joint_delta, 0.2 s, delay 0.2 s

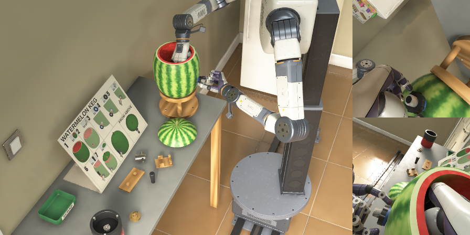R joints 48 27 -63 103 71 -68 2, 433 28 230, -30 6 -95, 40 91 -7, 0, tips 17 38 124, 19 54 126, 6 45 63, -10 43 56, -22 41 51. L joints -10 43 -46 119 -31 4 -50, 377 44 195, 94 -35 -1, 34 91 24, 31, tips 15 -15 124, 15 -79 125, 6 -43 74, -10 -40 65, -21 -39 59. Torso joints 920. Base. Camera 323 1679 1593, 8 -71 -70, -100 -6 -5

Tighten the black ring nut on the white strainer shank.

R499500500500500500499501t503518493i500482493m500500500r500500500l500500500 L420345620312744904598501t500500500i500500500m501500500r500500500l500500500 B500500500
